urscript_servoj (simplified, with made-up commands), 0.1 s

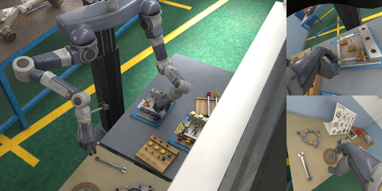R joints 92 92 -105 114 51 -55 66, 421 -421 222, 0 0 -100, 88 -47 0, 44, tips 16 17 124, 24 76 125, 6 76 126, -10 41 66, -21 39 60. L joints 13 24 -34 84 47 -115 -104, 362 72 82, 5 4 -100, 73 68 6, 26, tips 15 -26 124, 24 -67 125, 6 -68 126, -10 -40 63, -22 -40 56. Torso joints 619. Base. Camera 1199 -712 1358, -56 43 -71, 62 78 -2
right: servoj([1.5983, 1.6123, -1.8390, 1.9888, 0.8940, -0.9606, 1.1544])
right: rq_move(139)
right: set_thumb([0.016, 0.017, 0.124])
right: set_index([0.024, 0.076, 0.125])
right: set_middle([0.006, 0.076, 0.126])
right: set_ring([-0.010, 0.041, 0.066])
right: set_little([-0.021, 0.039, 0.060])
left: servoj([0.2206, 0.4120, -0.5944, 1.4671, 0.8166, -2.0009, -1.8075])
left: rq_move(185)
left: set_thumb([0.015, -0.026, 0.124])
left: set_index([0.024, -0.067, 0.125])
left: set_middle([0.006, -0.068, 0.126])
left: set_ring([-0.010, -0.040, 0.063])
left: set_little([-0.022, -0.040, 0.056])
set_torso([0.619])
set_base([0.000, 0.000, 0.0000])

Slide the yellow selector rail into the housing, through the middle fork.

right: servoj([1.5980, 1.6123, -1.8392, 1.9880, 0.8941, -0.9603, 1.1540])
right: rq_move(138)
right: set_thumb([0.015, 0.017, 0.124])
right: set_index([0.024, 0.075, 0.125])
right: set_ring([-0.010, 0.040, 0.065])
left: servoj([0.3216, 0.3503, -0.5115, 1.5407, 0.7681, -1.9668, -1.6748])
left: rq_move(184)
left: set_thumb([0.015, -0.025, 0.124])
left: set_ring([-0.010, -0.040, 0.065])
left: set_little([-0.022, -0.040, 0.058])
set_base([0.000, 0.000, 0.0002])
